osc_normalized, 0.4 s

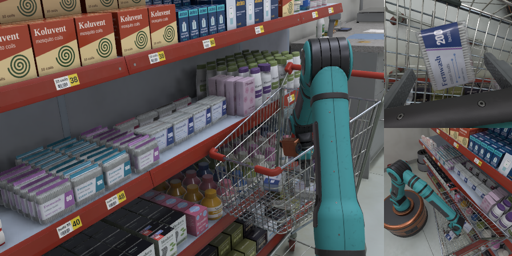R 745 -201 612, -18 -9 -98, -86 50 11, 110. Camera -689 404 1379, 94 -10 -33, -13 -99 -7

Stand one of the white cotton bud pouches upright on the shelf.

[-0.006, 0.006, 0.010, 0.000, 0.000, 0.000, -1.00]
